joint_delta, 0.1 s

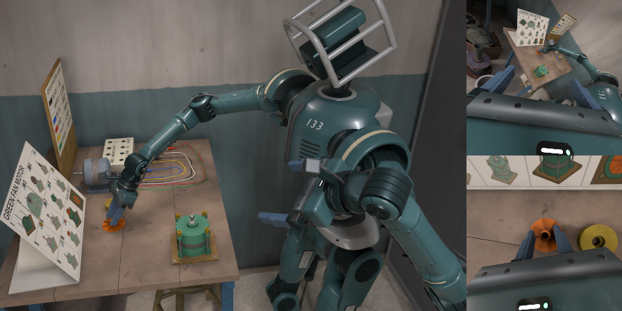R joints 68 43 -93 66 -111 39 25, 634 -309 30, 49 7 -87, 15 -99 0, 38. L joints 14 74 37 107 -47 90 -2, 346 343 505, 39 -81 -43, -72 -56 40, 110. Torso joints 496. Base. Camera 653 940 973, -29 -81 -51, -94 34 0

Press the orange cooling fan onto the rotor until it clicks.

R495496500494499496499494 B500500500
